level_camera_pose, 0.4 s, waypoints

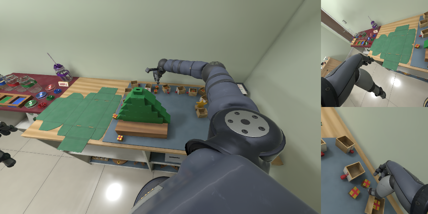R -31 534 717, 0 100 0, -36 0 93, 25, tips 15 19 124, 15 75 125, 6 43 74, -10 40 66, -21 39 60. L -407 286 108, 0 100 0, 67 0 -74, 96, tips 15 12 123, 21 -106 124, 4 -106 125, -13 -107 122, -28 -104 102. Base. Head -42 50. Camera 617, 0 77 64, 100 0 0
R492633429500600500464500593025t500500500i500500500m500500500r500500500l500500500 L398571277500600500567500426096t500500500i500500500m500500500r500500500l500500500 B500500500 E500500

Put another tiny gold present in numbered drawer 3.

R492645429499600500462500593025i499500500l501500500
